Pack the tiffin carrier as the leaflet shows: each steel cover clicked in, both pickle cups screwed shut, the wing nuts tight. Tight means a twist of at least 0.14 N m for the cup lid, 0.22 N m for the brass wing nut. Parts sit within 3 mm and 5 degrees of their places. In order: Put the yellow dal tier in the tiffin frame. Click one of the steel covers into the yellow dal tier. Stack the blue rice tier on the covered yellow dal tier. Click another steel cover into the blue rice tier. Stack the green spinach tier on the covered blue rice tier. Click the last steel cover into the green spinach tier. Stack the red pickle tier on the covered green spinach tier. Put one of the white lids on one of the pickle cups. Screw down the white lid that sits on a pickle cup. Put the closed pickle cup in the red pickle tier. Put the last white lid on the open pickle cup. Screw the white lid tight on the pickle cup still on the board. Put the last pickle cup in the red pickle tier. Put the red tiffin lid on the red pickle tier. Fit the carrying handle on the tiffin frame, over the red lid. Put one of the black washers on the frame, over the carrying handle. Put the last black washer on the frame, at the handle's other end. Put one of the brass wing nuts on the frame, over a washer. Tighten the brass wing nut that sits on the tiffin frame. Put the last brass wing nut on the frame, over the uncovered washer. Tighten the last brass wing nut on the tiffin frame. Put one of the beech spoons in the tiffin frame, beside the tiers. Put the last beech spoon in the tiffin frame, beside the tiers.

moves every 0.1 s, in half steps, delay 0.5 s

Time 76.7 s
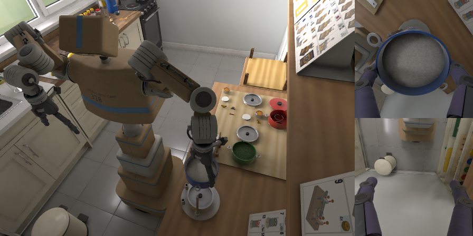C548 R374642372500600500595500468126t500426646i500574647e350578429 L508665337500600500544500410113t500565647i500435647e470579381

L499540502
L497534503
L497526503
L499524504
L499524504
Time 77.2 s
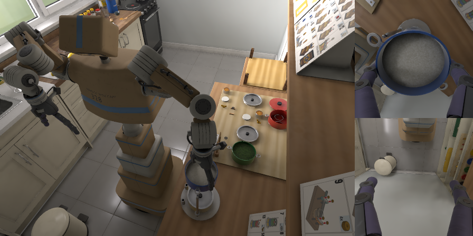C548 R374642372500600500595500468126t500426646i500574647e350578428 L508672336500600500544500410113t500565647i500435647e469582378

L499524504
L499518502
L499508504
hold
L497494503
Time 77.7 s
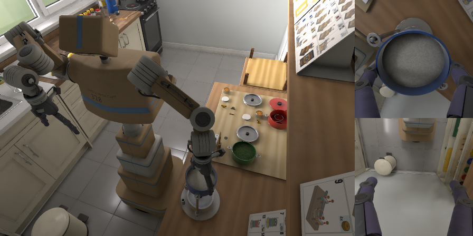C548 R374642372500600500595500468126t500426646i500574647e350578428 L508682336500600500544500410113t500565647i500435647e469586373

L497494503
hold
hold
L499522504
L497550503
L499570502
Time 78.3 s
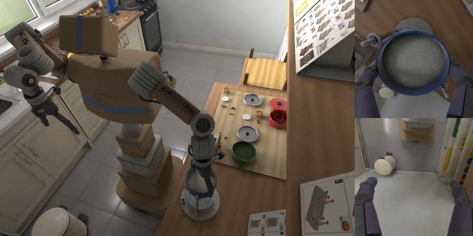C548 R374642372500600500595500468126t500426646i500574647e350578428 L508686336500600500544500410113t500565647i500435647e469589370

L500580503
L499582504e514554465
L499578504498500499500e513552469
L499556504e509542476
L499534504e507528485
L499518504
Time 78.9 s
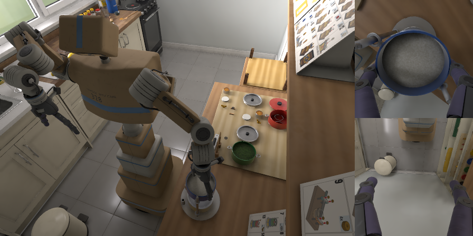C548 R374642372500600500595500468126t500426646i500574647e350578428 L508696336499600500544500410113t500564647i500434647e470594366

L497512503
L499504502
hold
hold
hold
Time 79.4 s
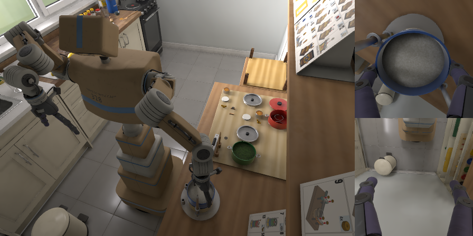C548 R374642372500600500595500468126t500426646i500574647e350578428 L508715336500600500544500410113t500564647i500434647e472606358

R499498504 L499498504t500487502i500521503
Lt500501500i500500501
Lt500502500i500498500
Lt500504500i500496500
Lt500507500i500495500
Lt500507500i500495500
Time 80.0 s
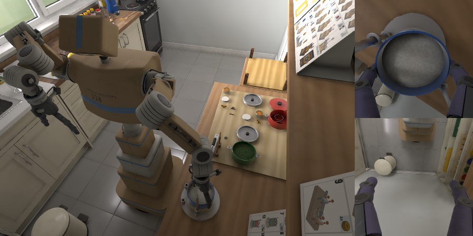C548 R374642372500600500595500468126t500426646i500574647e350578428 L508717336500600500544500410114t500565647i500434647e473608358

Li500498500
Lt500501500
L499484502
L499458502
L497430503t500500499
L497408503
L497396503
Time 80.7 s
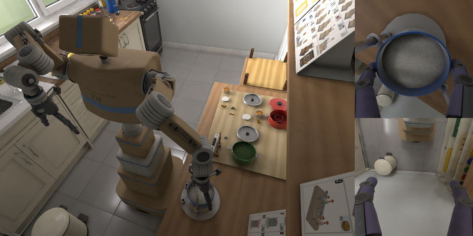C548 R374642372500600500595500468126t500426646i500574647e350578428 L508717336500600500544500410126t500574647i500427647e473608358

L497394503
L499392502e499444546
L499392502e505446548
L500404503
L499426504
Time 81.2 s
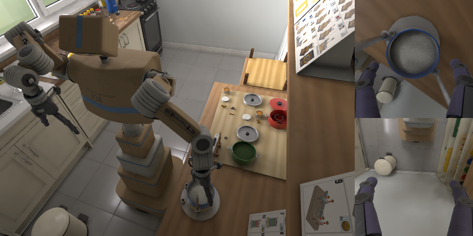C548 R374642372500600500595500468126t500426646i500574647e350578428 L508701336500600499544499410126t500574646i500427647e470599362

L499456502503500500500
L499480502
L497494503
hold
hold
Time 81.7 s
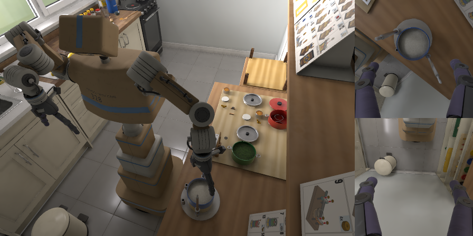C548 R374642372500600500595500468126t500426646i500574647e350578428 L508675336500600499544499410126t500574646i500427647e469584375

hold
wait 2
L497498500
hold
hold
L499496504
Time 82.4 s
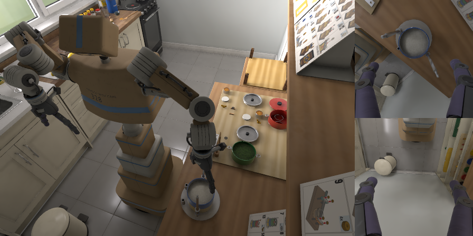C548 R374642372500600500595500468126t500426646i500574647e350578428 L508672336500600501544500410126t500574646i500427647e469582377

L501496508t500494500i500505499
L515496525t500487500i500511499
L534496546t500488500i500511499
L552496569t500490500i500511500
L564496583500502500500t500494500i500512500
L567496589t500495500i500513500
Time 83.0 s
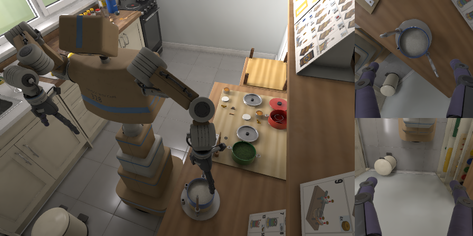C548 R374642372500600500595500468126t500426646i500574647e350578428 L508672335500600501544500410126t500574646i500427647e469582377

L569498590500502500500t500495500i500512500e538494510
L568506587t500494500i500512500e546498507
L568516587501502498500t500493500i500512500e551504501
L565530584t500492500i500512500
L562542582501502498500t500492500i500512500
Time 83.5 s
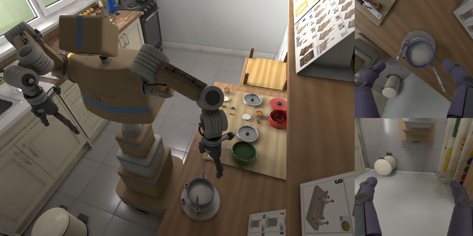C548 R374642372500600500595500468126t500426646i500574647e350578428 L518672348500600500543500410099t500558646i500443647e472581379

L561550581t500492500i500512500
L560554578501502498500t500492500i500512500
L559552577t500490500i500505500
L558554578501502498500t500488500i500505500
L558554578t500488500
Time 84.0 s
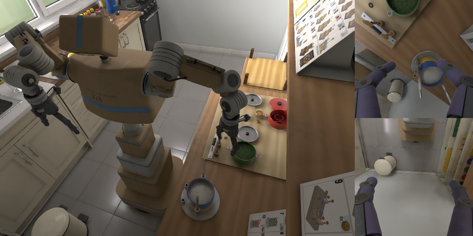C548 R374642372500600500595500468126t500426646i500574647e350578428 L537676371500600499542500409072t500549646i500461647e485581380

L560554578500502497500t500495500i500501500
L560552575t500495498i500511497e581544540
L559554577498502499500t500496500i500501500e578552543
L557552575t500493499i500509498e573572534
L562554576500502497500t500498501i500496501e569592526
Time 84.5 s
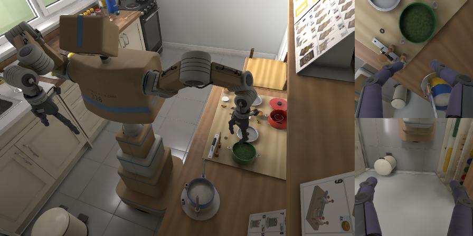C548 R374642372500600500595500468126t500426646i500574647e350578428 L553690391499600500540500408045t500535646i500474647e506589381

L560552575i500496501e565598535
L555550571500502497500e555596543
L541544557e543586543
L528534538
L512518520500500500500
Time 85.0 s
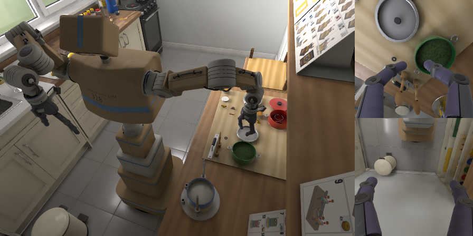C548 R374642372500600500595500468126t500426646i500574647e350578428 L569706411499600500539500408029t500525646i500480646e528604391

hold
hold
L499496502
hold
L499500502
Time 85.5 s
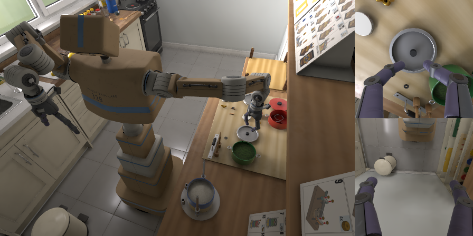C548 R374642372500600500595500468126t500426646i500574647e350578428 L582719427500600500537500407032t500525646i500476647e541626400

L494518501
L491538498
L491548498
L496548499500502497500
L497536500
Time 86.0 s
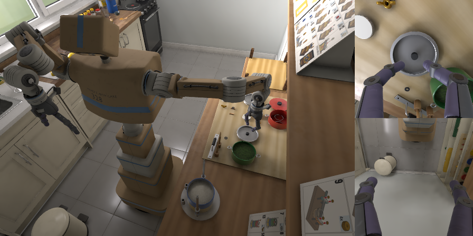C548 R374642372500600500595500468126t500426646i500574647e350578428 L583720427500600500537500407032t500525646i500476647e541628401

L497524503
L499510502
hold
hold
Lt500494500i500506500
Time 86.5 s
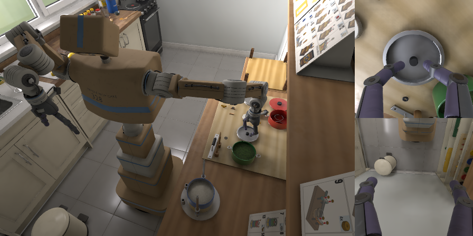C548 R374642372500600500595500468126t500426646i500574647e350578428 L582731426500600500537500407032t500525646i500476647e542631402

Lt500488500i500512500
Lt500488500
Lt500498499i500504499
Lt500494497i500510496
Lt500489495i500517493
Lt500485494i500520491
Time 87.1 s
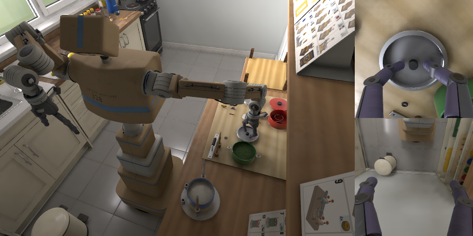C548 R374642372500600500595500468126t500426646i500574647e350578428 L582733426501600500537500407031t500524646i500476647e542633402

hold
hold
L497468503
L496438502
L489412491e488464477
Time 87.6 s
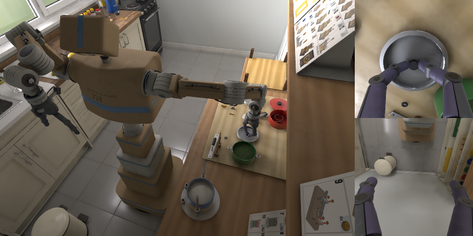C548 R374642372500600500595500468126t500426646i500574647e350578428 L582733426501600500537500407013t500515645i500485646e542633402

L481402479499502502500e478452464
L463412457
L447428438
L437438428
L434440426500502503500
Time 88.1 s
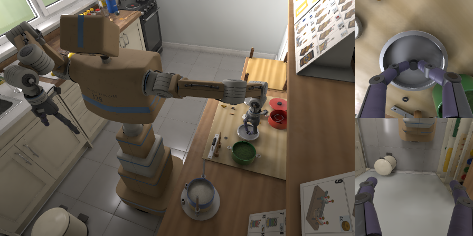C548 R374642372500600500595500468126t500426646i500574647e350578428 L582727426501600500537500407012t500514645i500485646e542629401

L435440428
L437440428
L437440428499502502500
L436438427
L436438427
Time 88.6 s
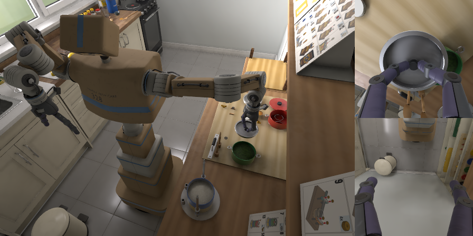C548 R374642372500600500595500468126t500426646i500574647e350578428 L572707414501600500536499407012t500514645i500485646e530613386

L436438427500502503500
L437440428
L437440428e416466496
L436440427499502502500e418464505
L436446427e427458520
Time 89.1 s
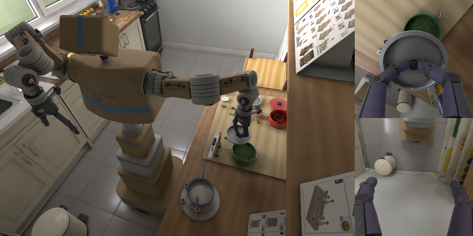C548 R374642372500600500595500468126t500426646i500574647e350578428 L555691394501600500534499406012t500514645i500485646e509601372

L434458423500502500500e435466519
L431470417
L429482416
L429492416499502502500
L429496419
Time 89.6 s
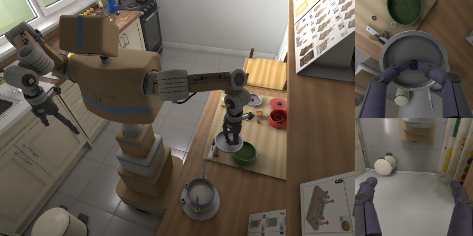C548 R374642372500600500595500468126t500426646i500574647e350578428 L538676374500600500533500406012t500514645i500485646e485592369

L430498422
L442498435
L461496456499502502500
L479496478
hold
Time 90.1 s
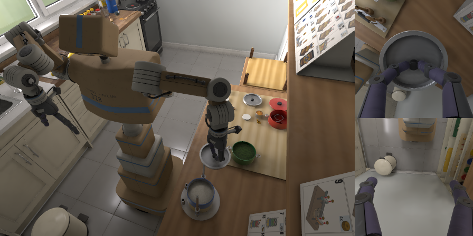C548 R374642372500600500595500468126t500426646i500574647e350578428 L521670351501600501532500405012t500514645i500485646e469588371

L497496503497500500500
hold
hold
L500524503
L502556501
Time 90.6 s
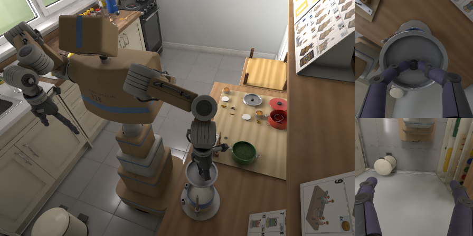C548 R374642372500600500595500468126t500426646i500574647e350578428 L508670336500600501531501405012t500514645i500485646e465589370

L502584501
L500598503
L499602504e502558463
L498598506
L499576504
